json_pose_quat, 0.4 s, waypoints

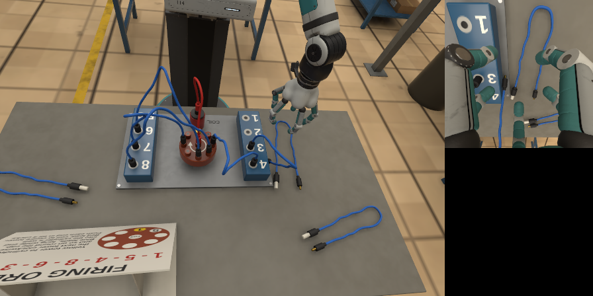R 546 331 961, -1 0 -100, 75 66 -1, 89, tips 0 -58 147, 48 -15 147, 28 40 147, -29 40 147, -46 -15 147. Base. Camera 1055 63 1537, -54 9 -84, -2 99 12
{"arm": {"position": [0.546, 0.331, 0.961], "rotation": [0.003, -0.412, -0.911, 0.004], "gripper": 0.089, "thumb": [0.000, -0.058, 0.147], "index": [0.048, -0.015, 0.147], "middle": [0.028, 0.040, 0.147], "ring": [-0.029, 0.040, 0.147], "little": [-0.046, -0.015, 0.147]}, "base": [0.000, 0.000, 0.000]}

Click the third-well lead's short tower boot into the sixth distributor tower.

{"arm": {"position": [0.580, 0.320, 0.947], "rotation": [0.004, -0.542, -0.840, 0.005], "gripper": 0.055, "thumb": [0.000, -0.042, 0.147], "index": [0.030, -0.010, 0.147], "middle": [0.017, 0.025, 0.147], "ring": [-0.018, 0.025, 0.147], "little": [-0.028, -0.009, 0.147]}}
